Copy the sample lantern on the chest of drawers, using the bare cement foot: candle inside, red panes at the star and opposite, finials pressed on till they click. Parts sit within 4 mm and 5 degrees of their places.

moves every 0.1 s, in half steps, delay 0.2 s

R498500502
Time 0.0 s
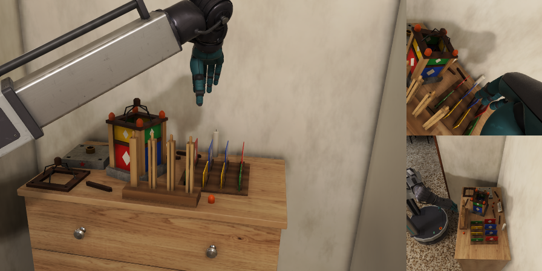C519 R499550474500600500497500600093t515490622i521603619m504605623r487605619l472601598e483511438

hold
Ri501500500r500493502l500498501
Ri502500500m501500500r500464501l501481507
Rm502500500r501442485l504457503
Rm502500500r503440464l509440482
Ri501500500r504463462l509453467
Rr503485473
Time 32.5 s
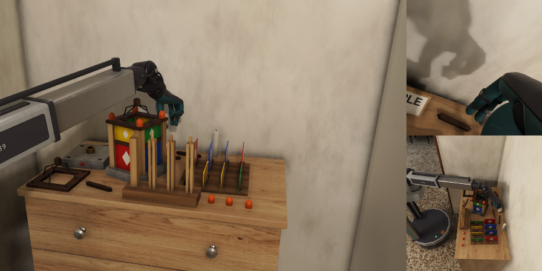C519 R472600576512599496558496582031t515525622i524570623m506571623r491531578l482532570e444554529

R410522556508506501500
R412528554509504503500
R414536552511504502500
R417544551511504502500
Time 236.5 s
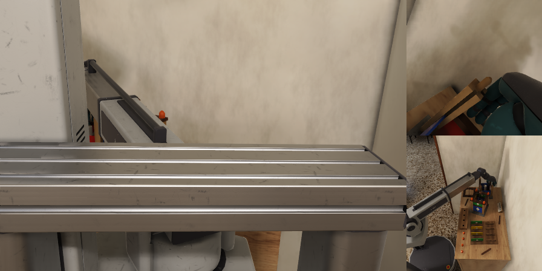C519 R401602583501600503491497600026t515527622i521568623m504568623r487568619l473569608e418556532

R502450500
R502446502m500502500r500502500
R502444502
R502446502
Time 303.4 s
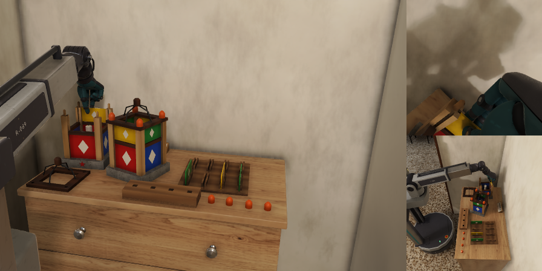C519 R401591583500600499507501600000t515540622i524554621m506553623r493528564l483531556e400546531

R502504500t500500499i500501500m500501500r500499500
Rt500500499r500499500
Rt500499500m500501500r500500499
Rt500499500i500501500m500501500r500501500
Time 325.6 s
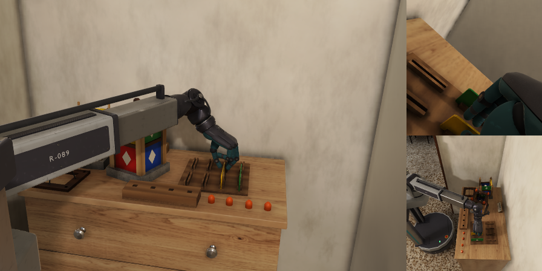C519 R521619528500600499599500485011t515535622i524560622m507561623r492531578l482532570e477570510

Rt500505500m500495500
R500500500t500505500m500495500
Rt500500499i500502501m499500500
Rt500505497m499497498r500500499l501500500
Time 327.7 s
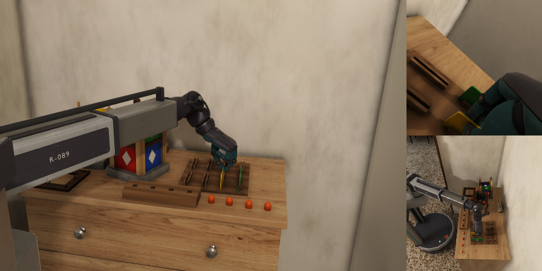C519 R521620528500600499599500485000t515542621i522557622m506555624r492528565l483531557e477571510

Ri499495498
Ri499495498
Ri499495498
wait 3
R500482502
R497462505
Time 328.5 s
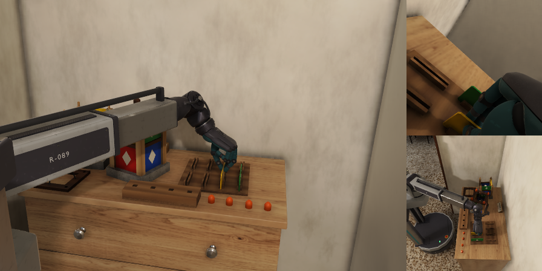C519 R521620528500600499599500485000t515541621i521556620m506555623r492528565l483531557e477571510

R486446513500494500500
R472438525500484498500
R456436540499476496500
R442436553499468496500
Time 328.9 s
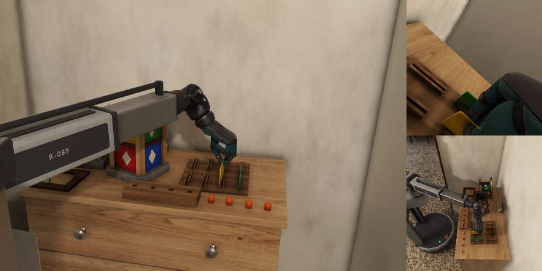C519 R520613529500600499599500487000t515541621i521556620m506555623r492528565l483531557e476565510

R435438556500464498500
R434440554498464498500
R434442550498466498500
R432442550500466498500
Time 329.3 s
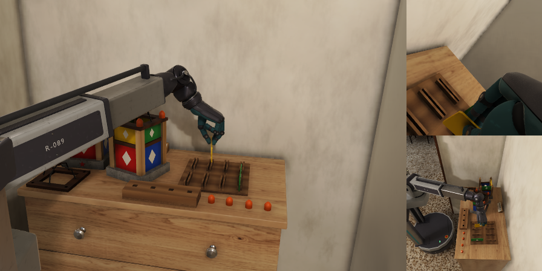C519 R509600539502600499600498509000t515541621i521556620m506555623r492528565l483531557e466554513

R431442548500464498500
R429444549500464498500
R427444545500464498500
R426446541498464498500
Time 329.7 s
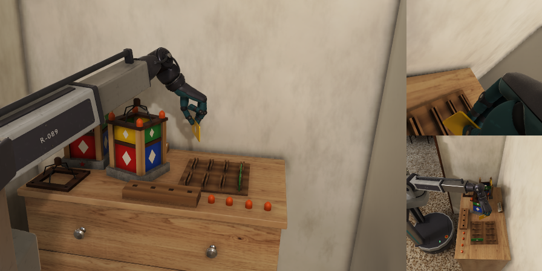C519 R494587549505600498594496534000t515541621i521556621m506555623r492528565l483531557e455544516

R423450538498464498500
R419452536498464498500
R416456533498464498500
R412458529498464498500
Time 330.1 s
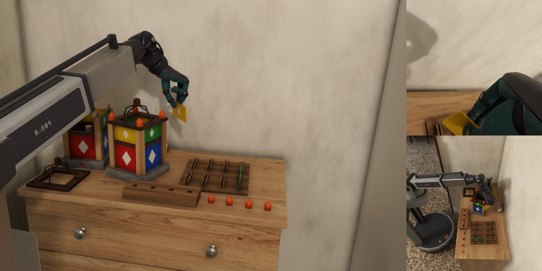C519 R479576558507600499582495558000t515541621i521556621m506555623r492528565l483531557e444534518

R407464524498464498500
R404470519496464499500
R398478510496466501500
R395484502496468503500
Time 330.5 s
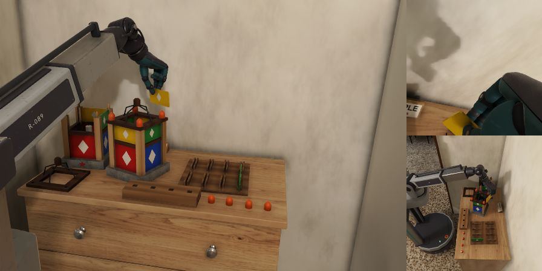C519 R460566564510600499563495577000t515541621i521556621m506555623r492528565l483531557e432527519

R393492494496468503500
R394498488496470501500
R394504484496470501500
R395506482496472503500
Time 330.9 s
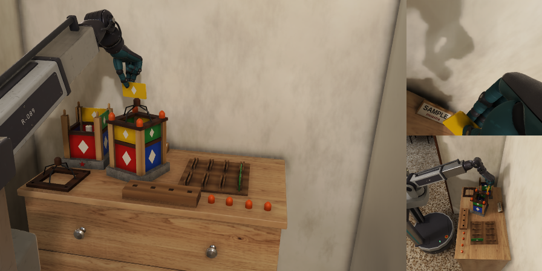C519 R437563565510599498542497591000t515541621i521556621m506555623r492528565l483531557e418523516

R397510477497474505500
R398516473496474503500
R404524472496476503500
R416530474496478503500
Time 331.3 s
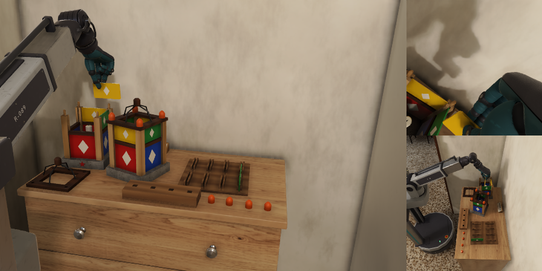C519 R415564560510599498523499597000t515541621i521556621m506555623r492528565l483531557e404524511

R442534482496486503500
R472534493498494502500
R494522499
R500510500
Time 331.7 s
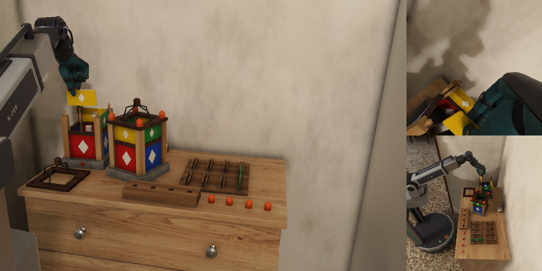C519 R397569555510599498508502600000t515541621i521556621m506555623r492528565l483531557e393529505

hold
hold
hold
hold
R502500502
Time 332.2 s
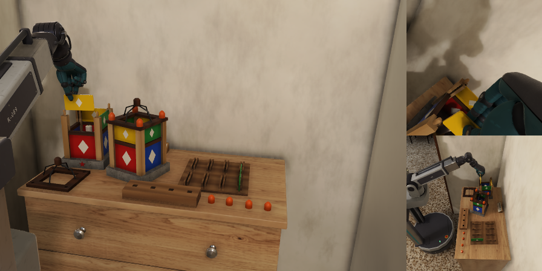C519 R396572554509600498507502600000t515541621i521556621m506555623r492528565l483531557e392531504

R504500501500498500500
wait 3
R500502502
R500506502500500498500
R500510502
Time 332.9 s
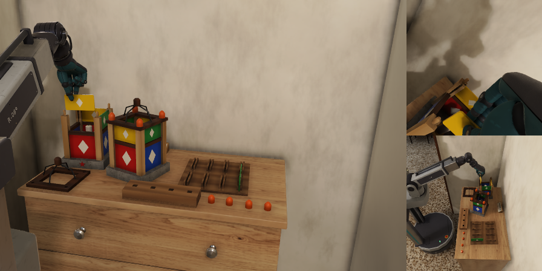C519 R396572554509600498506502600000t515541621i521556621m506555623r492528565l483531557e393531504

R502512502500500498500
R502510500501498496500
R502510500
R502510500
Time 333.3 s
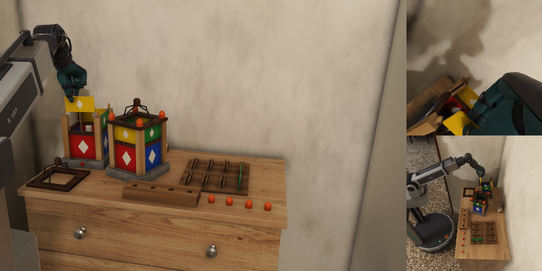C519 R396574554511599498506502600000t515541621i521556621m506555623r492528565l483531557e392533504

R502510502500500498500
R500512502
R500512502500498498500
R503510504
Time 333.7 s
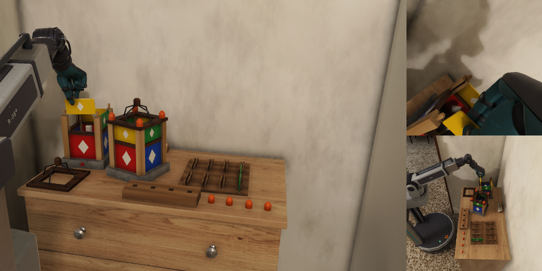C519 R397576554513599498505501600000t515541621i521556621m506555623r492528565l483531557e392535504

R501506508
R499502508
R495502505500498500500
R494504501500498502500
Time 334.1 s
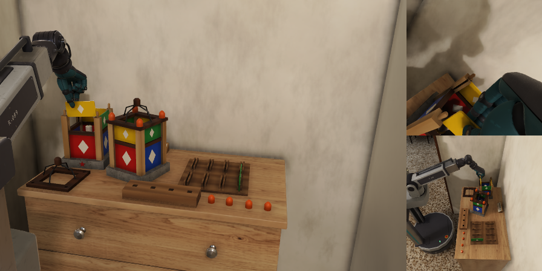C519 R397578555514599498504501600000t515541621i521556621m506555623r492528565l483531557e391536504

R498504500501496506500
R504504499501500508500
R506504497501508506500
R506504497501510506500
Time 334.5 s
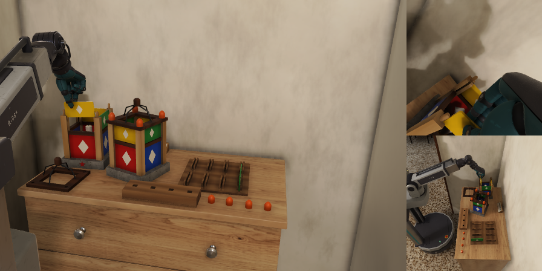C519 R395579555512599499503501600000t515541621i521556621m506555623r492528565l483531557e392537504

R508504501501502506500
R509504503501496506500
hold
hold
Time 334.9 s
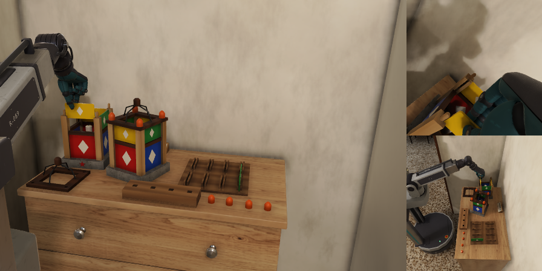C519 R396580554507600500506500600000t515541621i521556621m506555623r492528565l483531557e393538503

hold
R502514502
R502526502
R502536502
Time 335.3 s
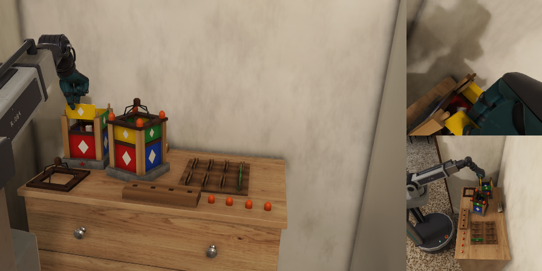C519 R397580555506600500505500600000t515541621i521556621m506555623r492528565l483531557e395538503

R500536502
R500536502
R502530500
R502518500
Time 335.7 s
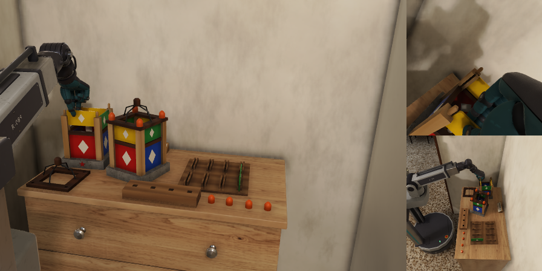C519 R397586555506600500505500600000t515541621i521556621m506555623r492528565l483531557e395544503

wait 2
R500502502t501507497i500496499m500496498
R500504502t500502499i500499499m500499499
Rt500499500i500501500m500501500
hold
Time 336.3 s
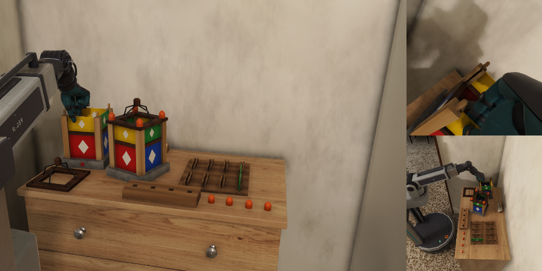C519 R397591555506600500505500600000t515541621i521556621m506555623r492528565l483531557e395547502

Rt500499500i500501500m500501500
R502502502500498502500t500499500i500501500m500501500
Rt500497500i500503500m500503500
R502500502500500500500t500497500i500504501m500504500
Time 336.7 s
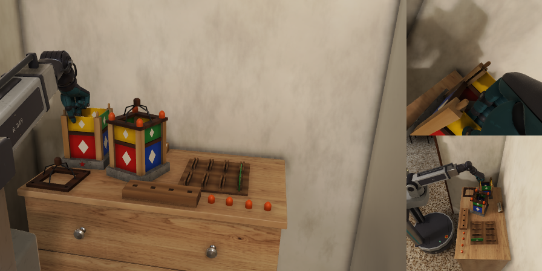C519 R397591555506600500505500600002t515539622i521557621m506556623r492528565l483531557e395547502

Rt500494500i501506501m500505500r500500503l500500502
Ri501506502m500505500r499502509l500500508
Ri502505501m500503500l500500506
Ri501503501r499501505l500501509
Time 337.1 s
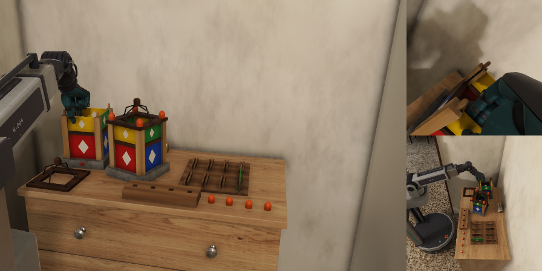C519 R397591555506600500504500600012t515535622i522563622m506561623r492528566l483530558e395547502

R500498502t500497501i501504501m500502500r500501503
R500482502t500495501i501505501m500504500r500501503l500501505
R500464502i500503500r500501503l500502504
R502454502i500500499l500501502
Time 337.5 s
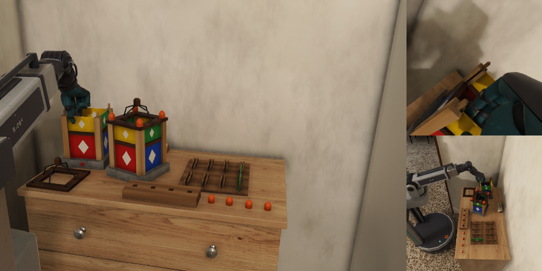C519 R397591555506600500504500600020t515532622i523568623m506564623r492530575l482531567e395547502

R504450501i500498500l500501502
R517448505500506500500i500498500
R536450508500512500500i500498500
R567462513500520502500
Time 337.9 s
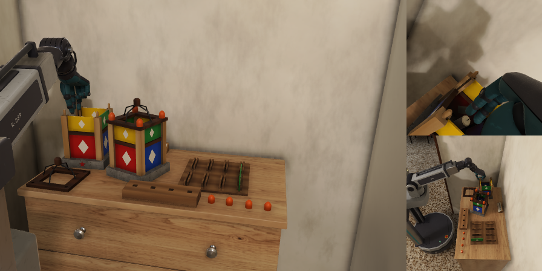C519 R398580555506600500505499600025t514528622i524569623m506567623r491531578l482532570e395540503

R592472517500528502500
R607480520500532502500
R611484519500534500500
R610488515500534500500
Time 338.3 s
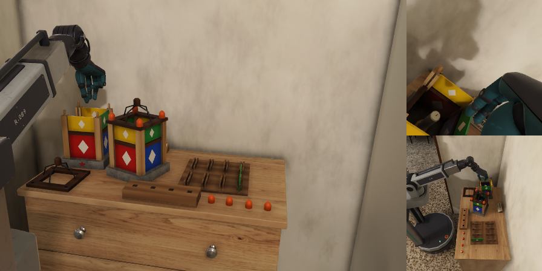C519 R413573557504600500521499598024t515528622i524567623m506567623r491531578l482532570e403532506

R612490513500534500500
R609494510500534500500
R611496509502534500500
R611502505502534500500
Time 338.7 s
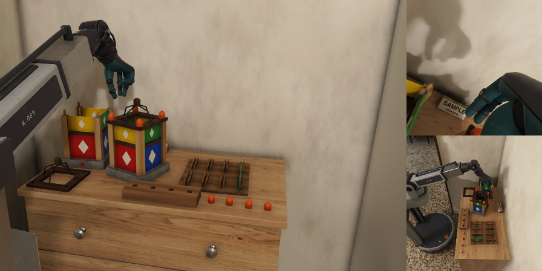C519 R436570560503600499545500590024t515528622i524567623m506567623r491531578l482532570e417529511

R611508499500536500500
R608516493500536498500
R608522489500536498500
R605528484500536500500
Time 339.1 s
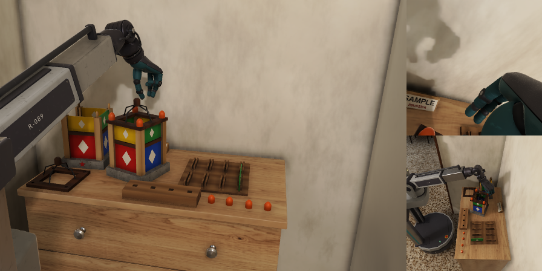C519 R459571560501600498566500575024t515528622i524567623m506567623r491531578l482532570e432529515

R602534480500536500500
R601538474500536498500
R598540471500536498500
R593546466500534500500
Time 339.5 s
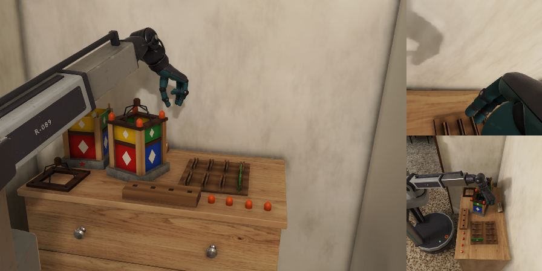C519 R479576557500600498581501558024t515528622i524567623m506567623r491531578l482532570e447533517

R591548462500534500500
R588552456500534498500
R584552455500534498500
R581554451500534498500
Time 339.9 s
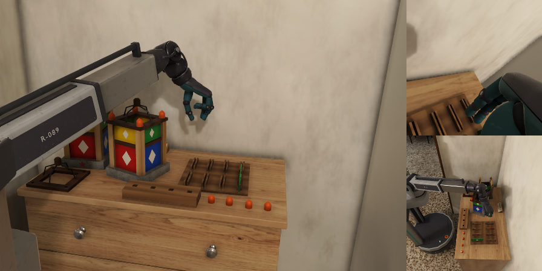C519 R501586549500600498594501533024t515528622i524567623m506567623r491531578l482532570e462541517

R579554450500534498500l500500501
R578554448500534498500
R576554446500532500500
R570556449500530500500
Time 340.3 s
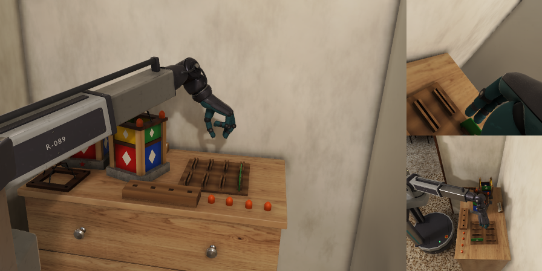C519 R519597538500600499600500508024t515528622i524567623m506567623r491531578l482532570e475550514

R561558453500526498500
R539552469500518498500
R520542484500510500500
R506524497
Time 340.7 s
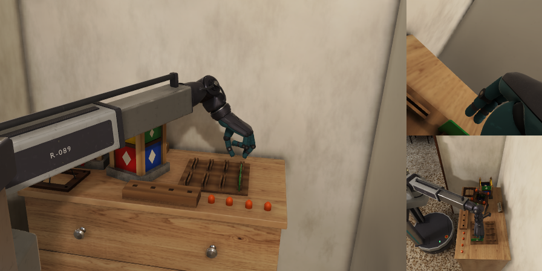C519 R533610527499600499599500488024t514528622i524567623m506567623r491531578l482532570e487560510

R500508500
hold
hold
hold
hold
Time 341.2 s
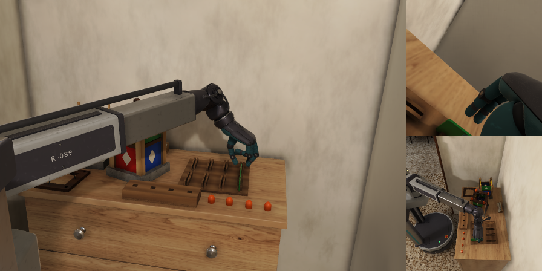C519 R535614526499600499599501485024t515528622i524567623m506567623r491531578l482532570e490565509

R496500503
hold
hold
R498498502
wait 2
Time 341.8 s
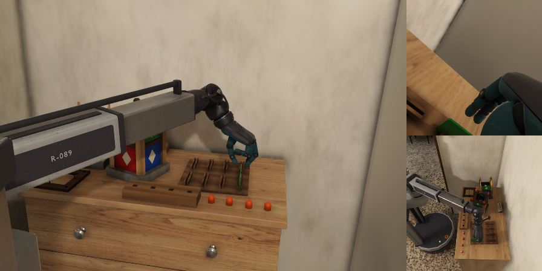C519 R534614526499600499599501485024t515528622i524567623m506567623r491531578l482532570e489565509

R498514500t500505500i500497500m500496500
R498526500t500506500i500496500m500494500
R500530500t500506500i500495500m500494500
R500528500t500505500i500495500m500494500
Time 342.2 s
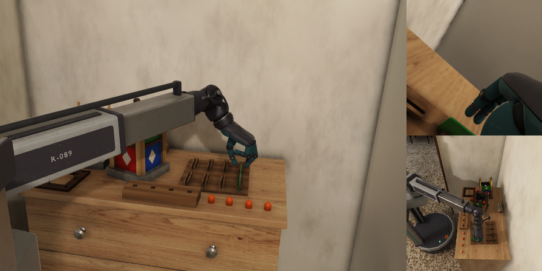C519 R534616526499600499599501485020t515530623i524566623m506565623r491531578l482532570e489566509

R498518500t500505499i500496499m500494499
Rt500505499i500496499m500494499
Rt500505500m500495500
Ri500500501m500496500
